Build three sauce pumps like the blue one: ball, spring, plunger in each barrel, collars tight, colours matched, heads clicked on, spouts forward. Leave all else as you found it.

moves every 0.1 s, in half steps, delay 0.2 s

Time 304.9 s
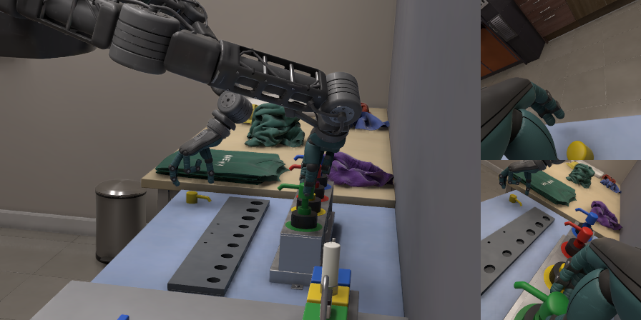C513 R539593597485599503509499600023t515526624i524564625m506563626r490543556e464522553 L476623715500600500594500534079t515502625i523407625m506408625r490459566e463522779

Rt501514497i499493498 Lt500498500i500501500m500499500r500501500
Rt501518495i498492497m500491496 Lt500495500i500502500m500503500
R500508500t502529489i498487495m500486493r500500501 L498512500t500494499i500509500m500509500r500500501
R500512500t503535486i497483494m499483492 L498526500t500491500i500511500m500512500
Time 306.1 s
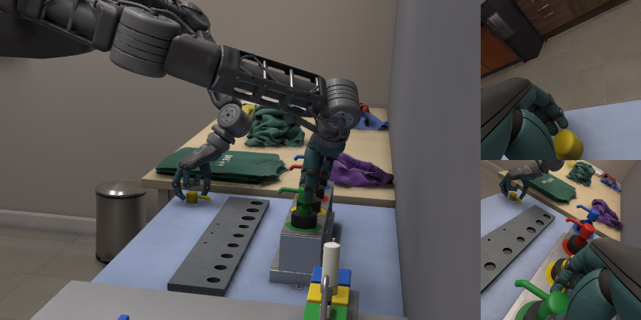C513 R539595597485599503509499600021t516527624i524563625m506562625r490543555e464523554 L476633714500600500594500534042t515482624i523425625m506425625r490460566e465527775

hold
Lt500503500
hold
hold
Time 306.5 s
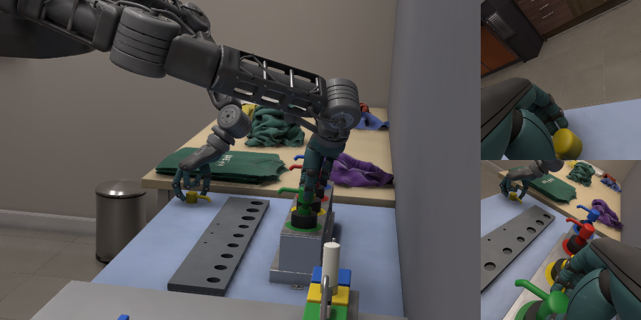C513 R539595597485599503509499600021t516527624i524563625m506562625r490543555e464523554 L476633714500600500594500534042t514481625i523424625m506425625r490460566e465527775

L496500504
L494500504
L494500504
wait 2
R494514500500500500500t502523493i498489497m500490496 L496500504502502500500t500495500i500505500m500505500
R498504500t500504499i500498499m500498499
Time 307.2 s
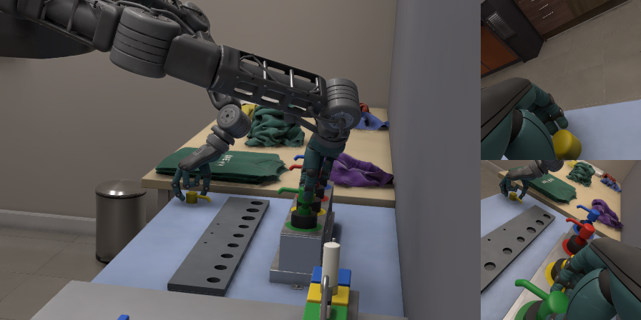C513 R539595597485599503509499600021t516527624i524563625m506562625r490543555e464523554 L476633714500600500594500534042t515482624i523424625m506424625r490460566e464527776

R500502502t500498500i500502500m500502500 Lt500495500i500505500m500505500
R500500502t500497500i500504500m500503500e502492500 Lt500496500i500505500m500505500
R500488500t500494500i500508500m500509500r500499502 Lt500496500i500504500m500505500
R498474500t500492500i500509500m500512500r500499505 Lt500496500i500505500m500505500
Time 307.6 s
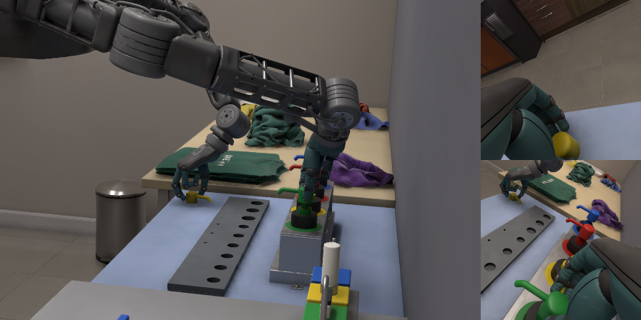C513 R539595597485599503509499600026t516524624i524566625m506564625r490543555e464523554 L475633715500600501594499533030t515476624i523431625m506431625r490460566e464527776

R490468501500506498500t499495500m500508500r500497506 Lt500496500i500505500m500505500
R476470504498514496500t499499500r500498506 L500500500t500501500i500505500m500500499
R449486506498524494500r500499505 L498496500i500505500m500499500
R427504511499528492500t500501500e432482411 L498490500t501492499i500501500m500504499r500500499
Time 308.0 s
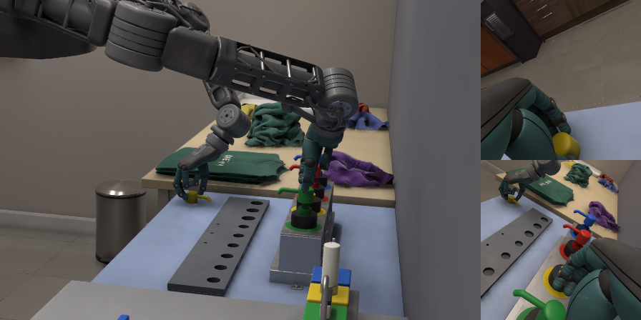C513 R537589597487599503514499599042t515518624i524574625m506575625r490540562e461519547 L475633715500600501594499533025t515475625i524436626m506434626r490460566e464527776

R409520515499530492500r500500502e426478416 L500486496500496500500t501485497i499503499m500507499r500500497
R400526521499532492500 L505482490500488500500t501488497i499502498m500505498
R394532522498534494500 L516476479500480500500t501489497i499505498m500506498r500500497e504486502
R392536522496534494500 L525468466500474500500t501489497m500507497r500500497
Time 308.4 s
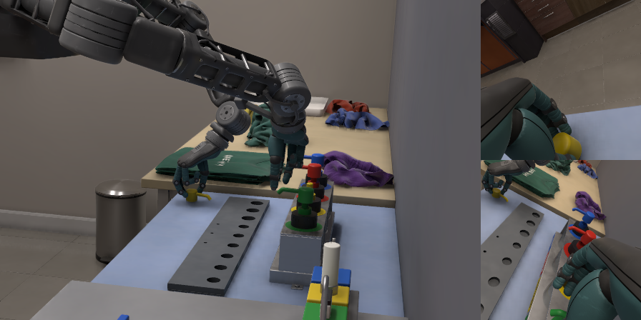C513 R522591600493600503533500594041t515519624i524574625m506575625r490540565e449516533 L475631714500600501594499535023t515473625i524436626m506435626r490460564e464526776

R404536521496532494500 L540460449500470500500
R420534518498528494500 L549452435500466500500t500488497r500500497
R443528514498522496500 L553450428500464500500
R463522509498518498500 L554450424500466500500r500499497
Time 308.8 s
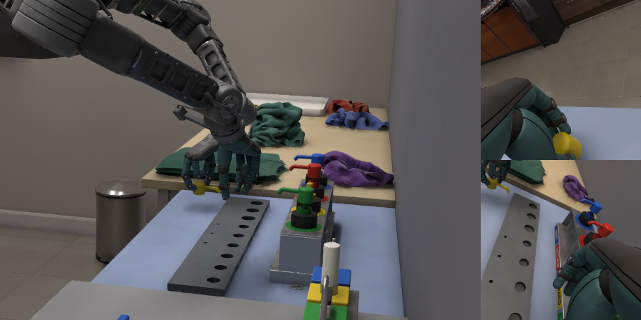C513 R501598604498600502554500584041t515519624i524574625m506575625r490540566e436512522 L481623706500600501585499553022t515473624i523436625m507435625r490460561e465524776

R480516503498512498500 L556450424498468500500t501487497i499506499
R492510499498508498500 L556452424498468498500i499506498r500499498
R500506500 L556454424500468498500m499508497r500499498e534492470
L556454422500468500500t501486496r500499499e539490465
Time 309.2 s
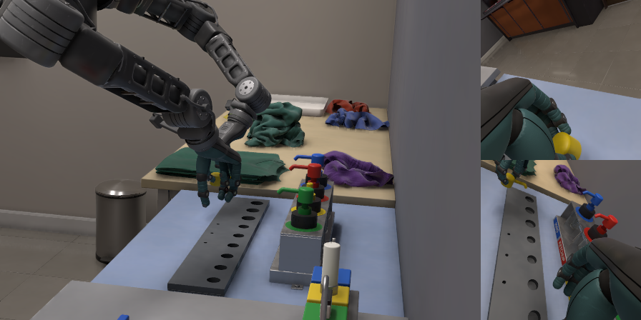C513 R494603605501600501564499577041t515519624i524574625m506575625r490540566e431515520 L493613690500600501569499573022t515473624i523436625m507435625r490459557e470523772

R502500500 L558454422500468500500r500499499
L556456422500468500500
L556456422498470500500
L556458422498470498500t500485496i499507498
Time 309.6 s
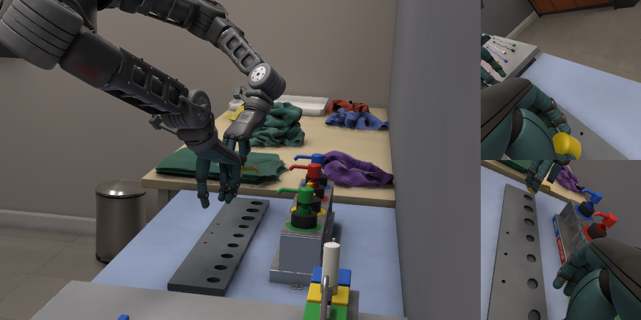C513 R494603605501600500565499576041t515519624i524574625m506575625r490540566e430516520 L505603673500600501549499587022t515473624i523436625m506435625r490457556e478522765

L558458422500468498500
L558460422500468500500m500508497e536484446
L558460420498468500500t501484496e536480442
L558464420500466498500
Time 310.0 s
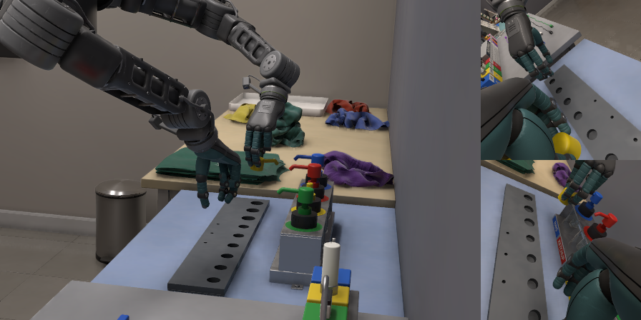C513 R494603605501600500565499576041t515519624i524574625m506575625r490540566e430516520 L517594656500600501528499596022t515472624i523436625m506435625r490457556e485521755

L558468420500466498500
L558470418500466498500
L556474422500464500500
L553482426498464500500
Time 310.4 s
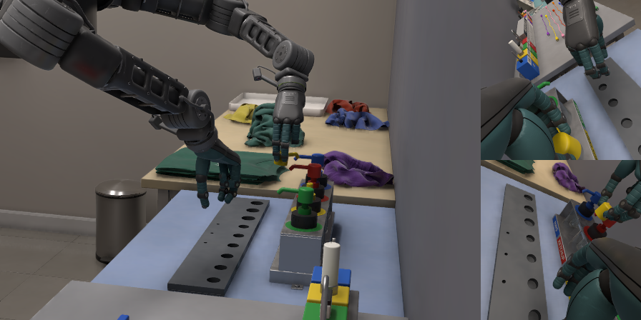C513 R494603605501600500565499576041t515519624i524574625m506575625r490540566e430516520 L530586639500600501504499600022t515472624i523436625m506435625r490457556e493517742

L545492437498466498500e514482441
L534504452500470498500
L524512470500476498500
L513518483500484500500
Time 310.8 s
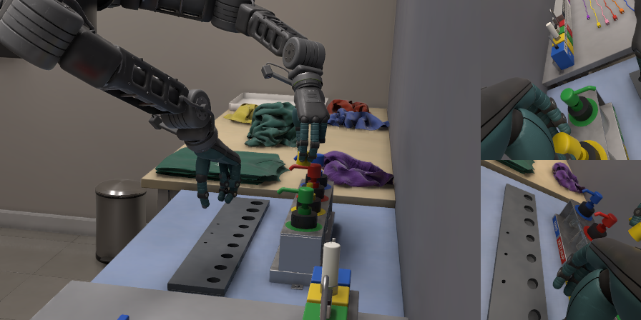C513 R494603605501600500565499576041t515519624i524574625m506575625r490540566e430516520 L540583624500600501478499598022t515472624i523436625m506435625r490457556e497514727

L507516492500490500500
L502512496500494498500
L500508498500496498500
hold
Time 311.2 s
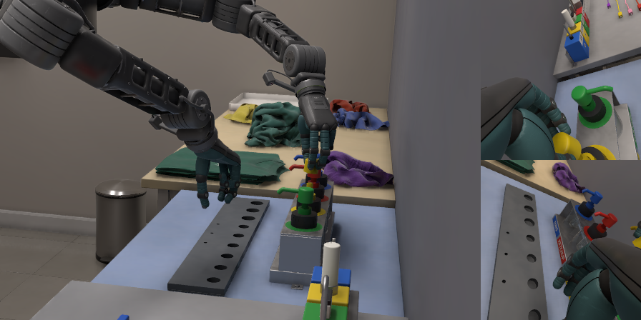C513 R494603605501600500564499576041t515519624i524574625m506575625r490540566e430516520 L543586620500600501467499594022t515472624i523436625m506435625r490457556e498514721

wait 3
L502500500
L504500498
hold
hold
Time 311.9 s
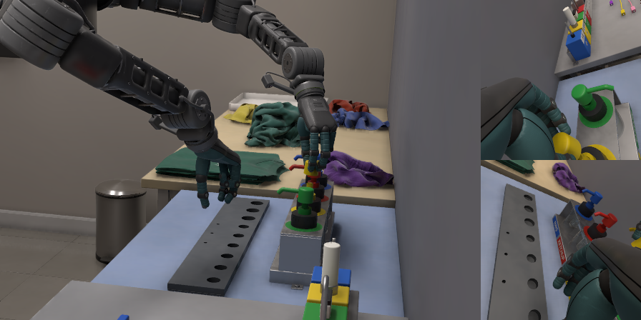C513 R494603605501600500565499576041t515519624i524574625m506575625r490540566e430516520 L543587620501600501466499594022t515472624i523436625m506435625r490457556e498514721

hold
L498502502502500498500
L498506502506498494500
L496516502508498495500t500484496m500509497
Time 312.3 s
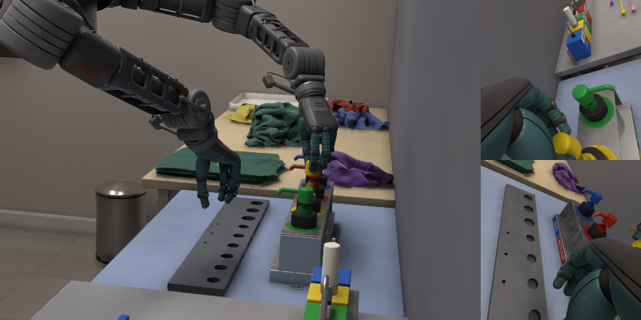C513 R494603605501600500565499576041t515519624i524574625m506575625r490540566e430516520 L543587620501600501466499594022t515472624i523436625m506435625r490457556e498514720

L496526502506500494500
L498524502
L500516502
L500510500
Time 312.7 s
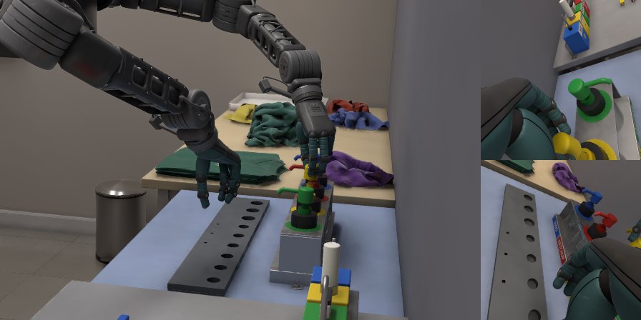C513 R494603605501600500565499576041t515519624i524574625m506575625r490540566e430516520 L543591621505600506466496594022t515472625i523436625m506435625r490457556e498514719

L500508500
hold
hold
L500502500500492500500t501481494i499508498m499511496
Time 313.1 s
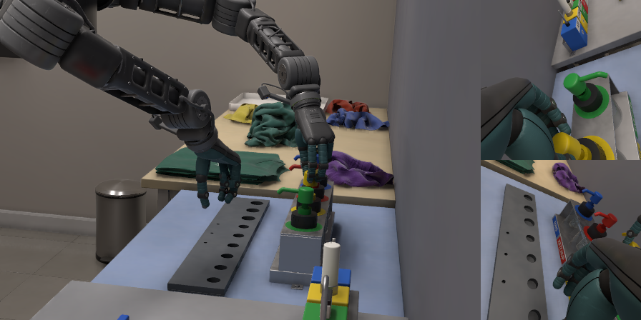C513 R494603605501600500564499576041t515519624i524574625m506575625r490540566e430516520 L543592621505600506466496594022t514472625i523436625m506435625r490457556e498515719

L500502500500482500500t503470488i498514496m499516493r500500501
L500502500500472500500t504465485i498516494m499518491e502484496
L500502500500466500500t504464485i498517494m499520491
L502500498500462500500
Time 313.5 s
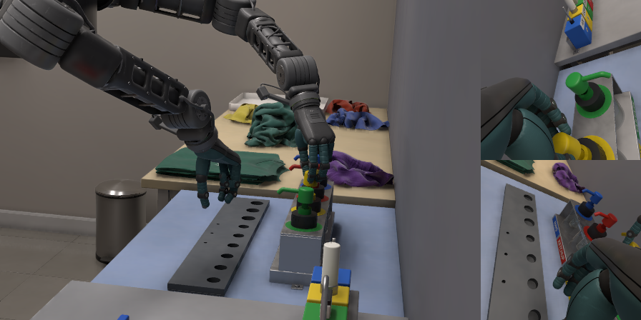C513 R494603605501600500565499576041t515519624i524574625m506575625r490540566e430516520 L543593621505600506460496592021t514472624i523437625m506435625r490457556e498515719

L500500498500462500500r500500499
L502500500500462500500
L502500500500462500500
L502500500500460500500e501498482
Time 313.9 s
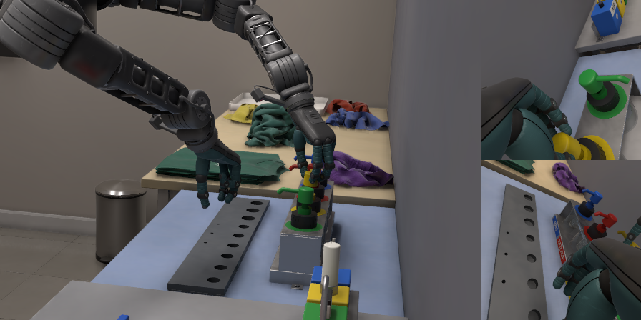C513 R494603605501600500565499576041t515519624i524574625m506575625r490540566e430516520 L543593621503600507437496578020t514472624i524438625m504436625r490457556e498513717

L500500500500460500500
L500500500500462500500
L500500500500462500500
L502500500500462500500
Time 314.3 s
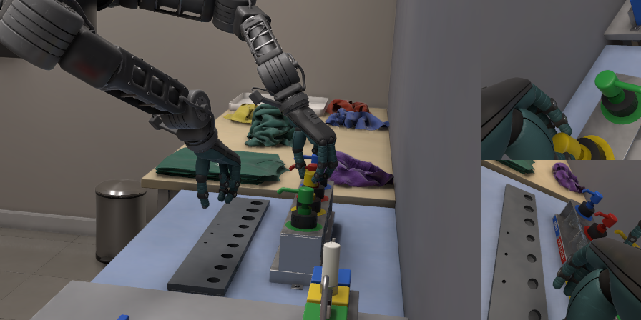C513 R494603605501600500564499576041t515519624i524574625m506575625r490540566e430516520 L543593621501600507418497557020t514472624i524438625m504436625r490457556e498513714

L502500500502462500500
L500500500502462500500
L500500498500462500500e496502472
L502500500500462500500
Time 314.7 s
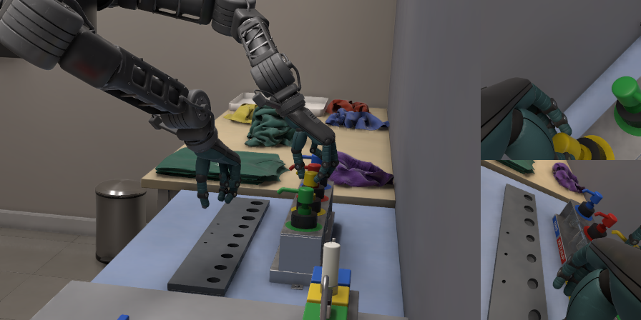C513 R494603605501600500565499576041t515519624i524574625m506575625r490540566e430516520 L544593621499600507405496531020t514472624i524438625m504436625r490457556e498515710

L502500500500462500500
L500500500500462500500
L500500502500462500500
L500500500500462500500
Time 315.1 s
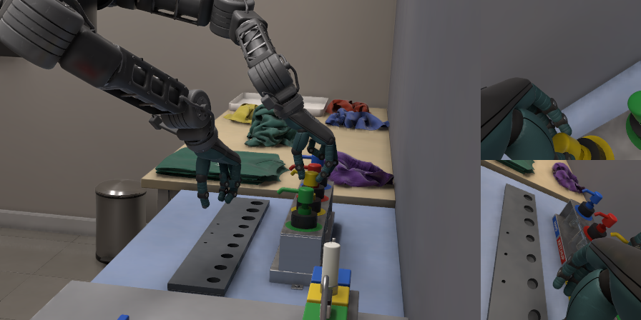C513 R494603605501600500565499576041t515519624i524574625m506575625r490540566e430516520 L544593621496600506400496500020t514472624i524438625m504436625r490457556e496517702

L500500500502462500500e493500461
L500500500502462500500
L500500500500462500500
L500500500500462500500
